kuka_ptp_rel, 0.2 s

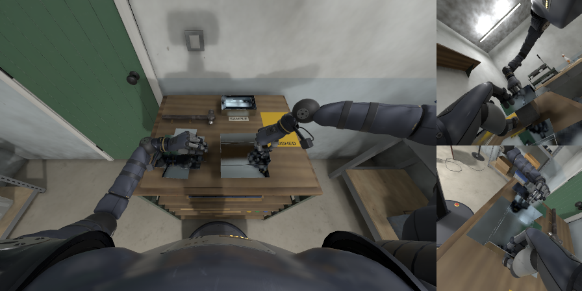R joints 93 56 -114 110 -75 48 135, 440 -192 97, -1 -17 -99, 2 99 -17, 0, tips 16 38 123, 25 50 124, 4 51 123, -10 43 56, -22 42 51. L joints 13 24 -17 86 121 -76 -89, 444 69 97, 0 -84 -54, 0 54 -84, 25, tips 15 -27 124, 24 -67 126, 6 -67 125, -10 -40 66, -21 -39 59. Torso joints 794. Base. Head 0 56. Camera 122 2 614, 56 0 -83, 0 -100 0

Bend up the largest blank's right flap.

R: PTP_REL {A1 1.80, A2 1.29, A3 2.09, A4 0.66, A5 3.71, A6 2.17, A7 -1.07}
R: SET_thumb({thumb_x -0.9, thumb_y 0.5, thumb_z 0.2})
L: PTP_REL {A1 0.21, A2 0.04, A3 0.21, A4 -0.68, A5 0.38, A6 -0.51, A7 -0.27}
L: GRIP(24.5)
